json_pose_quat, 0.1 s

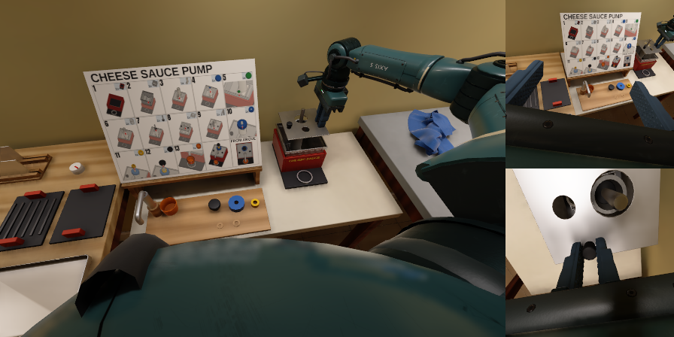R 505 -459 182, 1 3 -100, 96 -28 0, 17. L 292 295 532, 72 -56 -40, -63 -78 -6, 110. Base. Head -25 52. Camera 97 -32 642, 56 -26 -79, -42 -91 0
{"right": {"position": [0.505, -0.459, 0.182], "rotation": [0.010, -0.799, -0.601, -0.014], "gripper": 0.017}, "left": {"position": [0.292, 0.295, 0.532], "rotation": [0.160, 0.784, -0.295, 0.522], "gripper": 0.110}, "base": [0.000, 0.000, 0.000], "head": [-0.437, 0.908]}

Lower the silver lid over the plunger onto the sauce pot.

{"right": {"position": [0.505, -0.459, 0.181], "rotation": [0.010, -0.800, -0.600, -0.015], "gripper": 0.009}, "left": {"position": [0.291, 0.295, 0.532]}}
